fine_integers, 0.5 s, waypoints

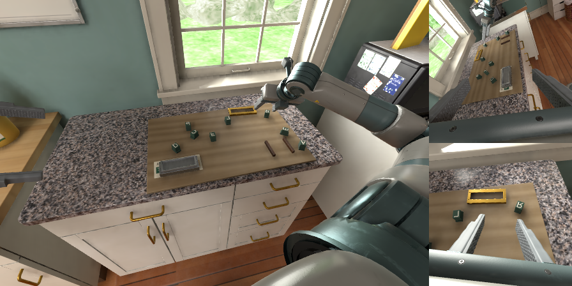R 552 -567 123, 60 -25 -76, -52 -84 -13, 64. L 527 100 299, -3 -89 -46, -92 21 -34, 128. Base. Camera 123 -46 554, 60 -39 -70, -54 -84 0
55160,-56651,12306,27594,-8580,10602,6413,52698,10037,29943,12237,-19148,11364,12800,0,0,0

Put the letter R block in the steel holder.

59555,-59927,8641,24382,-15409,6943,6413,52763,10044,29926,12234,-19158,11356,12800,8,9,3
